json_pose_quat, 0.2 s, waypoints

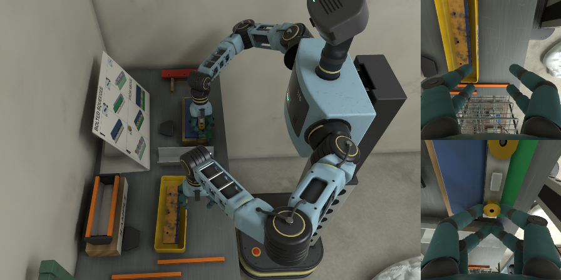R 402 -154 69, -3 24 -97, -99 -14 0, 19, tips 19 -16 130, 19 19 131, -19 6 128, -19 -6 128. L 424 217 175, 0 0 -100, -100 -1 0, 54, tips 19 35 131, 19 -35 131, -19 -35 130, -19 34 131. Base. Camera 412 704 1125, -3 -61 -80, -100 4 1
{"right": {"position": [0.402, -0.154, 0.069], "rotation": [0.083, -0.750, 0.649, 0.092], "gripper": 0.019, "thumb": [0.019, -0.016, 0.130], "index": [0.019, 0.019, 0.131], "middle": [-0.019, 0.006, 0.128], "ring": [-0.019, -0.006, 0.128]}, "left": {"position": [0.424, 0.217, 0.175], "rotation": [0.001, -0.709, 0.705, -0.001], "gripper": 0.054, "thumb": [0.019, 0.035, 0.131], "index": [0.019, -0.035, 0.131], "middle": [-0.019, -0.035, 0.130], "ring": [-0.019, 0.034, 0.131]}, "base": [0.000, 0.000, 0.000]}

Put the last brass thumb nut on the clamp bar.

{"right": {"position": [0.413, -0.157, 0.068], "rotation": [0.111, -0.502, 0.856, 0.064], "gripper": 0.004, "thumb": [0.019, -0.009, 0.128], "index": [0.019, 0.003, 0.125], "middle": [-0.019, 0.003, 0.126], "ring": [-0.019, -0.002, 0.126]}, "left": {"index": [0.019, -0.035, 0.132], "middle": [-0.019, -0.034, 0.131]}}
